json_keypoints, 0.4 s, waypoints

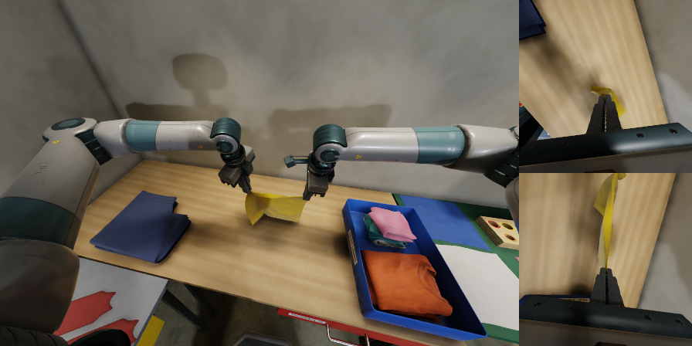R 574 -83 213, 24 2 -97, 97 0 24, 3. L 573 134 213, 24 -10 -96, 91 -32 26, 4. Base. Camera 140 14 675, 75 12 -65, 16 -99 0
{"right": {"points": [544.5, -85.4, 329.2, 562.6, -83.3, 210.1, 584.5, -83.4, 215.6]}, "left": {"points": [543.6, 145.9, 328.3, 583.6, 129.7, 215.7, 561.9, 137.3, 209.4]}, "base": [0.0, 0.0, 0.000]}

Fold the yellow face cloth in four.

{"right": {"points": [516.8, -85.4, 293.3, 528.6, -83.5, 173.5, 548.8, -83.6, 177.2]}, "left": {"points": [509.1, 146.1, 290.5, 547.0, 130.7, 177.2, 528.7, 136.8, 172.0]}, "base": [0.0, -0.2, 0.000]}
